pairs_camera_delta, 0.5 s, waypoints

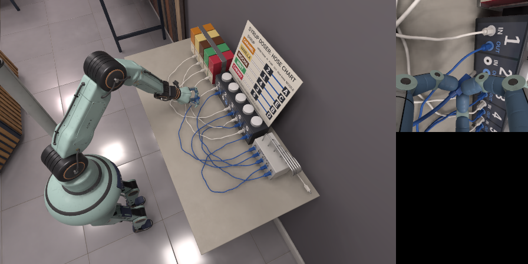R -5 -183 1245, 66 5 75, 75 -11 -65, 10, tips 0 -15 132, 7 4 128, -13 9 133. Base. Camera 1086, -1 -49 -87

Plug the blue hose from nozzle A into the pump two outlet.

position x=+102 y=+20 z=+13 rotation rx=-13.9 ry=+19.1 rz=+12.0 grip=-10 thumb thumb_x=+0 thumb_y=+7 thumb_z=-4 index index_x=+0 index_y=+0 index_z=+1 middle middle_x=+7 middle_y=-8 middle_z=-6 | base forward=+0 left=+0 turn_left=+0.0
